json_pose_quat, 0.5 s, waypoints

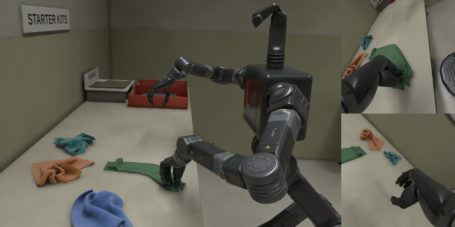R 454 -311 203, 9 1 -100, 99 15 9, 40, tips 15 19 124, 21 74 125, 4 74 125, -13 75 122, -28 77 109. L 371 138 18, 1 -1 -100, -49 87 -2, 0, tips 14 -37 126, 21 -50 126, 4 -50 125, -12 -47 121, -27 -49 109. Base. Camera 408 1170 602, -1 -96 -29, -100 0 4
{"right": {"position": [0.454, -0.311, 0.203], "rotation": [0.030, 0.652, 0.757, 0.032], "gripper": 0.040, "thumb": [0.015, 0.019, 0.124], "index": [0.021, 0.074, 0.125], "middle": [0.004, 0.074, 0.125], "ring": [-0.013, 0.075, 0.122], "little": [-0.028, 0.077, 0.109]}, "left": {"position": [0.371, 0.138, 0.018], "rotation": [0.002, -0.253, 0.967, -0.008], "gripper": 0.000, "thumb": [0.014, -0.037, 0.126], "index": [0.021, -0.050, 0.126], "middle": [0.004, -0.050, 0.125], "ring": [-0.012, -0.047, 0.121], "little": [-0.027, -0.049, 0.109]}, "base": [0.000, 0.000, 0.000]}

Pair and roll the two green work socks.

{"right": {"position": [0.454, -0.310, 0.203]}, "left": {"position": [0.373, 0.134, 0.034], "rotation": [-0.026, -0.252, 0.962, 0.101], "thumb": [0.016, -0.059, 0.119], "index": [0.020, -0.041, 0.122], "middle": [0.004, -0.047, 0.123]}}
